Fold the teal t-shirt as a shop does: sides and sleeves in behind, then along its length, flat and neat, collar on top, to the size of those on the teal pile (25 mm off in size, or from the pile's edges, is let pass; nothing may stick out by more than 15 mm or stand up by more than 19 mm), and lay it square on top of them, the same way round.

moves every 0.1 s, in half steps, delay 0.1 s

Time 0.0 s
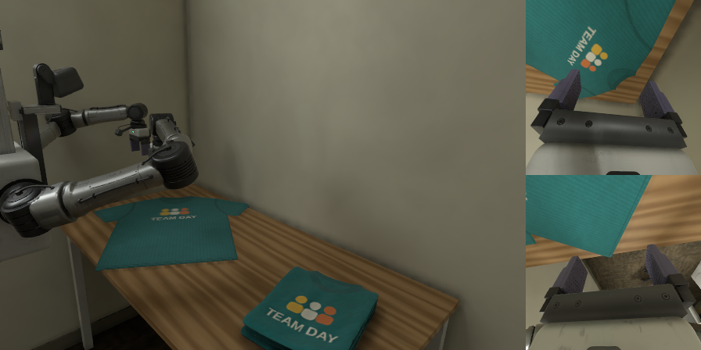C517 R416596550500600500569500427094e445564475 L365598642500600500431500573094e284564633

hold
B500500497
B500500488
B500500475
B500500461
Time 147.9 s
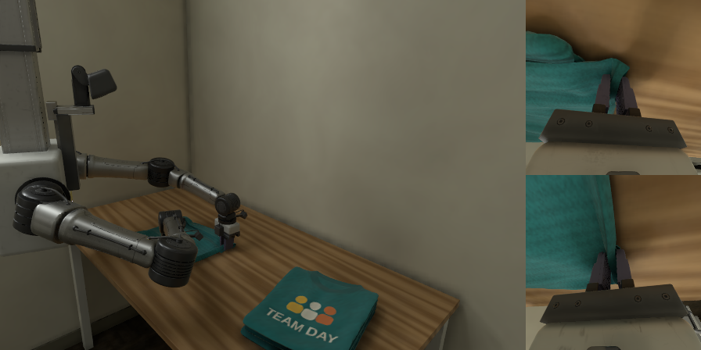C517 R426671522497600503569504427009e449615443 L469671563497600503569504427010e399606598

R494502506 L492504508500500500495
R494502504 L494504506500500500495
R494502504 L496504504
hold
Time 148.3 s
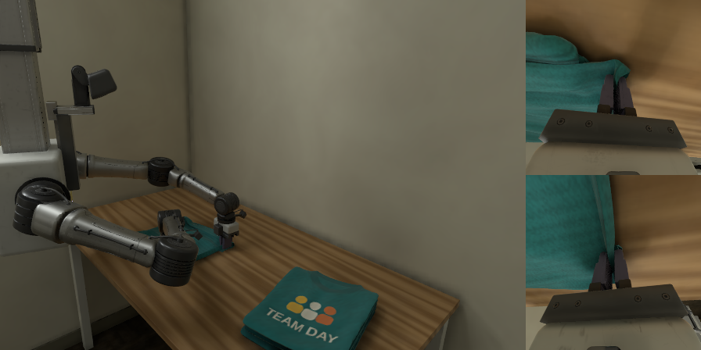C517 R425671523497600503569504427008e449616444 L468671564497600503569504427006e399606599

hold
L496504502500500500490
hold
hold
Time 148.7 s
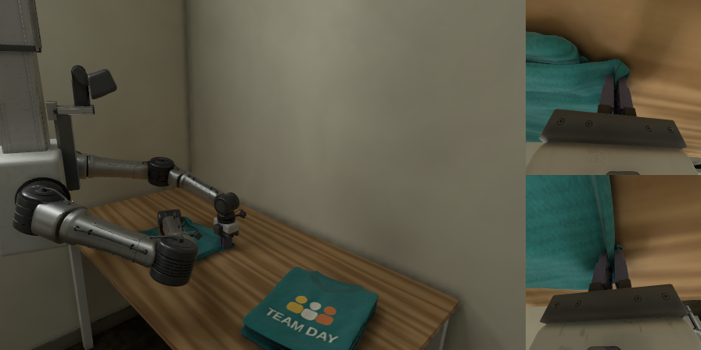C517 R425671523497600503569504427008e449616444 L468671564497600503569504427005e399606599

hold
R496496502 L496498502500500498500
R496490504 L496490504
R494476508498500498495 L494478508498500498500
R491464510 L493466510496500498500
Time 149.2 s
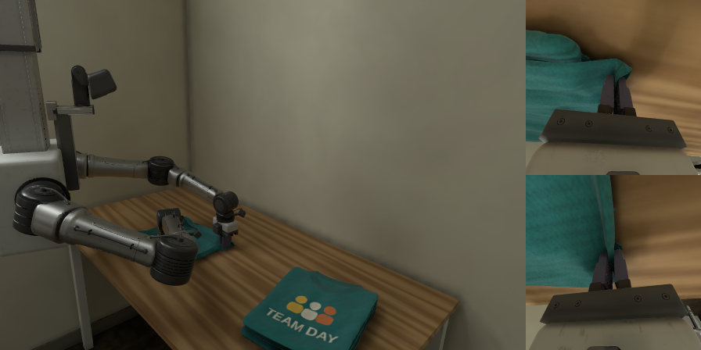C517 R424668524498600502569503427008e450615445 L467668565498600502568503427005e398605601

R489454511496500496500e511470525 L491454514496500496500
R487450515 L487448515496500496500
R483450519498500498500 L481450519
R477454523 L477454523500500498500e484466539
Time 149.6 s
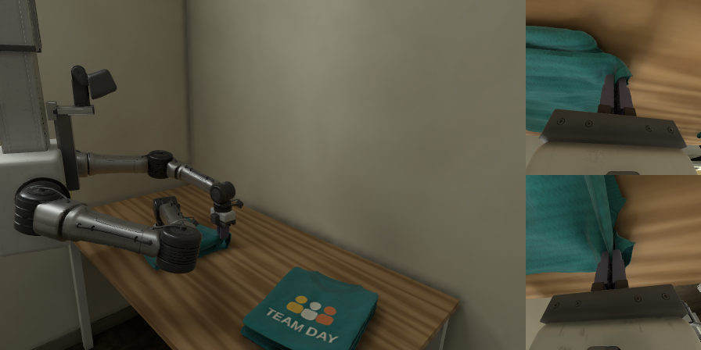C517 R421659526500600500569500427003e452609450 L465659568500600500569500427005e395599609

R473458527 L473458527502500498500e478464543
R472460529 L471460529
R474464529 L474464529502500498500
R477474525 L477474525
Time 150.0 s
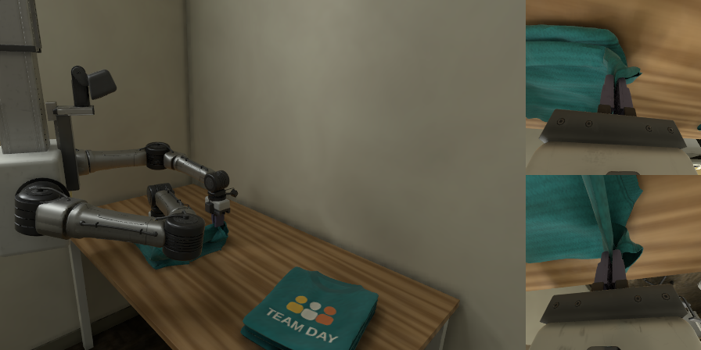C517 R416650532500600500569500427003e453605459 L459650574502600502569500427005e391593618

R483480517 L483480517
R489488511 L490488509
L496494504
hold
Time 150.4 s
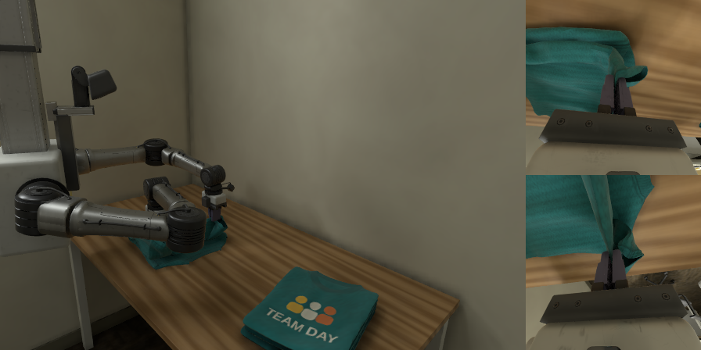C517 R413648535500600500569500427003e453604464 L456647576502600502568500427005e388591621

hold
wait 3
R496494504 L496496504500500498500
R491488510 L492490508
R483478517502500502500 L485478517502500498500
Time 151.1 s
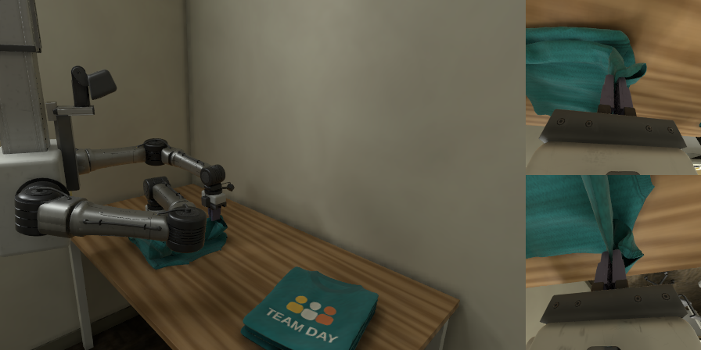C517 R413647535500600500569500427003e453603465 L456647576503600502568500427005e388590622

R475468525504500504500 L477468527504498496500
R466454536506500506500 L468454534504498494500
R460446544508500508500 L460446542504500494500e460462544
R455444550510500509500 L455444548504500496500e454458546
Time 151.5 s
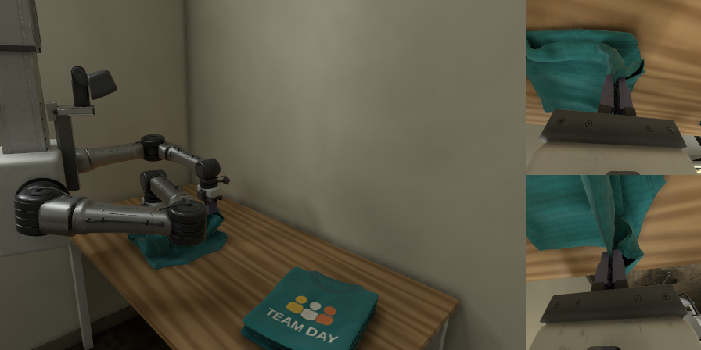C517 R407639541497600503568505427003e453600473 L450639582506600505569500428005e381585630

R453448550510500509500 L453448550504500496500
R451452550508498506500 L453452548504500496500
R451456550508500508500 L451456550504500494500
R449460553510500509500 L449460553506500494500
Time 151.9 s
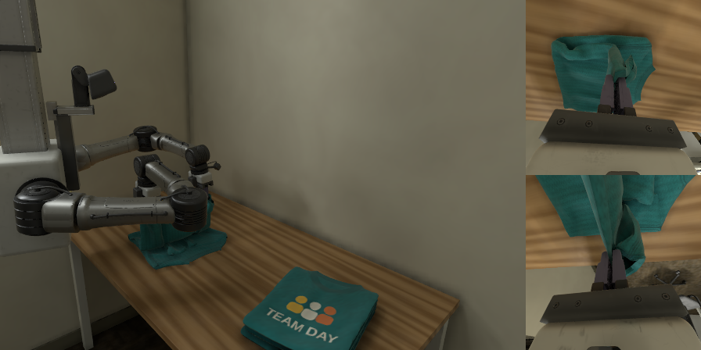C517 R397628552491599509569513428003e450595486 L440628592509599508569500427005e370578640

R447464555512500509500 L447464555506500494500
R445470557514500509500 L445470555504500496500
R445474557514502509500 L445474555504500496500e430484538
R443478557512500509500 L443478557504500494500
